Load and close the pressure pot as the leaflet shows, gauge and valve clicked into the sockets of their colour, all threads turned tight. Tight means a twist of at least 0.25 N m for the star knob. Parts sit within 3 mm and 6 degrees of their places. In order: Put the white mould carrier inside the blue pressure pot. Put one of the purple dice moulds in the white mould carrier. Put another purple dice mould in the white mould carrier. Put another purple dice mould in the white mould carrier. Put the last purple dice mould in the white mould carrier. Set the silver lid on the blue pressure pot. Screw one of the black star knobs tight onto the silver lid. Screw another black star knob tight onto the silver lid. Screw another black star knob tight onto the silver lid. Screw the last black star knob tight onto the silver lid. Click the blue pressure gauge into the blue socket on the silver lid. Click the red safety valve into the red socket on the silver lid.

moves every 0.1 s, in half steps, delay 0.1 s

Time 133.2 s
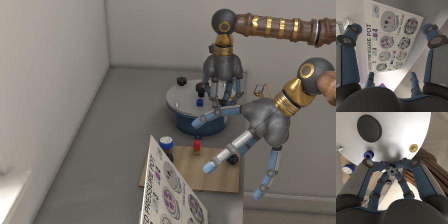C532 R541740648500600500587500450026t500478678i525501678m499524678r474501678e644669636 L533700515435576501544536582195t500610679i610500679m500390679r390500679e638638430

R502506500500500498500
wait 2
R502504502
hold
R502500502
hold
Rm501481490r520502490
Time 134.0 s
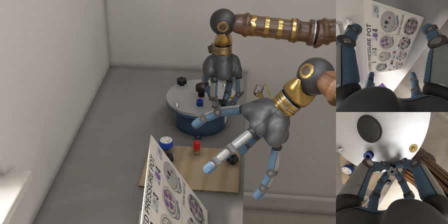C532 R541740648501600500587499450026t500478678i525502678m499524678r474502678e644669636 L533700515435576501544536582195t500610679i610500679m500390679r390500679e638638430

hold
Rt500512494m500482491
hold
R502500500500514500500
R502500502500536500500
R502500502500560500500
R502500502500580500500
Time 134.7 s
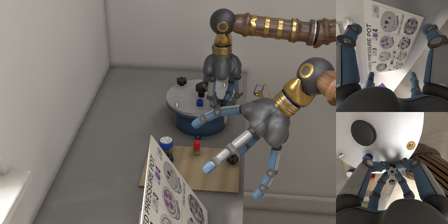C532 R541739648501600500571499429026t500478678i525501678m499524678r474502678e644669635 L533700515435576501544536582195t500610679i610500679m500390679r390500679e638638430

R504500501500592500500
R504500501500594500500
R504500501500594500500m501481490r521502489
R504500499500594500500
R504500499500594500500
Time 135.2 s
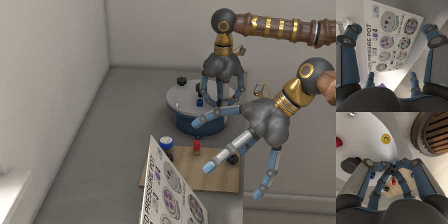C532 R541740648500600499499499400026t500478678i525501678m500524678r474502678e644669634 L533700515435576501544536582195t500610679i610500679m500390679r390500679e638638430

R504500499500594500500
R504500499500594500500
R504500499500592500500m500482490
R504500499500592500500
R502500500498594500500
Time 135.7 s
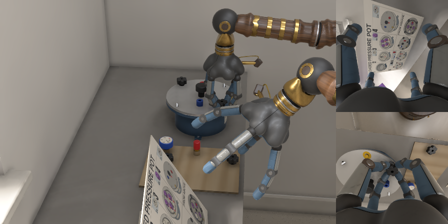C532 R542740647499600499421499438026t500478678i525502678m500524678r474502678e645669633 L533700515435576501544536582195t500610679i610500679m500390679r390500679e638638430

R502500500498594500500
R502500498500594500500
R502500498500594500500
R502500498500594500500
R502500500500594500500
